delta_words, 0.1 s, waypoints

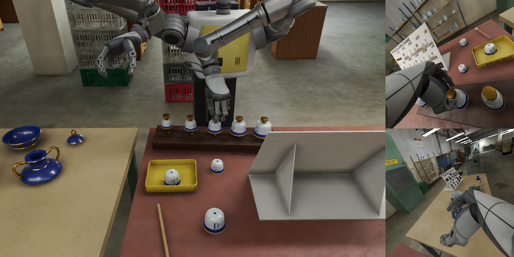R -236 323 860, 4 65 -76, -100 0 -5, 63, tips 12 11 134, 26 90 135, 7 91 135, -11 44 71. L 76 523 930, -1 100 0, -42 -1 91, 32, tips 15 -27 134, 26 -75 135, 6 -74 135, -11 -45 69. Base. Camera 1505, 0 53 85, 100 1 0

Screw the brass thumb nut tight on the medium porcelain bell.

R right 0 tipaway 0 close 1t500500500i500500500m500500501r500500500 L left 1 away 1 ccw 28 tipright 1 open 1t500501500i500500500m500500500r500502502 B500500500
